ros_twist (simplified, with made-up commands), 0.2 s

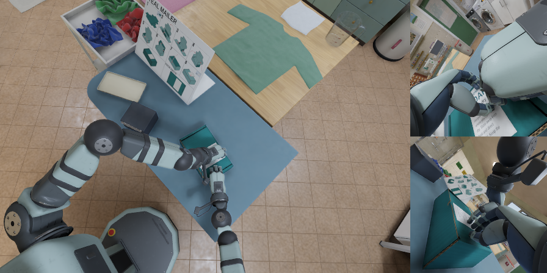R 571 44 944, 33 48 -81, 46 67 59, 4, tips 12 31 104, 18 47 105, 3 47 105, -10 48 102. L 616 80 941, 4 0 -100, -99 10 -4, 44, tips 13 -11 104, 20 -68 105, 5 -68 105, -8 -34 55. Base. Camera 412 -31 1814, 25 23 -94, 79 -61 6

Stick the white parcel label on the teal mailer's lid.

right_twist: {linear: {x: 0.000, y: 0.000, z: 0.000}, angular: {x: 0.00, y: 0.00, z: 0.00}}
right_gripper: {position: 0.010}
right_thumb: {thumb_x: 0.000, thumb_y: 0.000, thumb_z: 0.000}
right_index: {index_x: 0.000, index_y: 0.000, index_z: 0.000}
right_middle: {middle_x: 0.000, middle_y: 0.000, middle_z: 0.000}
right_ring: {ring_x: 0.000, ring_y: 0.000, ring_z: 0.000}
left_twist: {linear: {x: 0.002, y: -0.002, z: 0.005}, angular: {x: 0.00, y: 0.00, z: 0.00}}
left_gripper: {position: 0.045}
left_thumb: {thumb_x: 0.000, thumb_y: 0.000, thumb_z: 0.000}
left_index: {index_x: 0.000, index_y: 0.000, index_z: 0.000}
left_middle: {middle_x: 0.000, middle_y: 0.000, middle_z: 0.000}
left_ring: {ring_x: 0.000, ring_y: 0.000, ring_z: 0.000}
cmd_vel: {linear: {x: 0.000, y: 0.000}, angular: {z: 0.00}}
